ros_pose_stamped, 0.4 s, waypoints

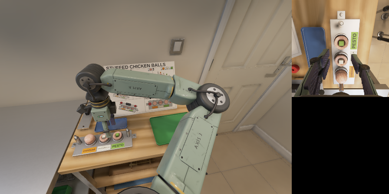R 551 98 87, 0 1 -100, -100 1 0, 52. Base. Camera 242 -14 475, 79 -13 -60, -17 -99 0
pose: {position: {x: 0.5505, y: 0.0978, z: 0.0871}, orientation: {x: -0.704, y: 0.710, z: 0.002, w: 0.003}}
gripper: {position: 0.0521}
base: {forward: 0.0000, left: 0.0000, turn_left: 0.000}

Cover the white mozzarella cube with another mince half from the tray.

pose: {position: {x: 0.5548, y: -0.0486, z: 0.0876}, orientation: {x: -0.704, y: 0.710, z: 0.001, w: -0.001}}
base: {forward: -0.0001, left: 0.0000, turn_left: 0.000}
